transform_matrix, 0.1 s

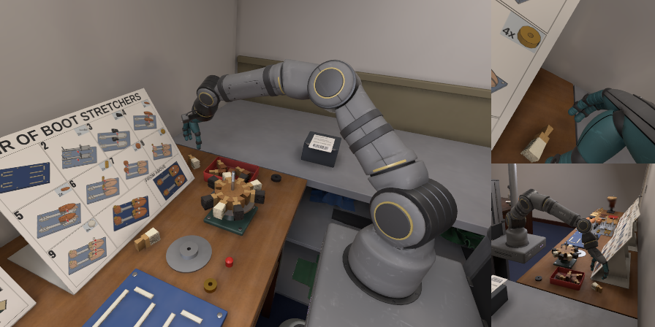R 633 -206 95, -1 0 -100, 85 -52 -1, 59, tips 13 3 104, 20 75 105, 6 76 106. Base. Camera 209 430 486, 30 -80 -53, -92 -38 6
matrix: 0.523 0.852 -0.013 0.633 0.852 -0.523 0.001 -0.206 -0.006 -0.011 -1.000 0.095; gripper: 0.059; thumb: 0.013 0.003 0.104; index: 0.020 0.075 0.105; middle: 0.006 0.076 0.106
base: 0.000 0.000 0.000

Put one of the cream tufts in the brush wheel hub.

matrix: 0.481 0.877 -0.006 0.639 0.877 -0.481 0.000 -0.212 -0.002 -0.005 -1.000 0.070; gripper: 0.060; index: 0.020 0.076 0.105
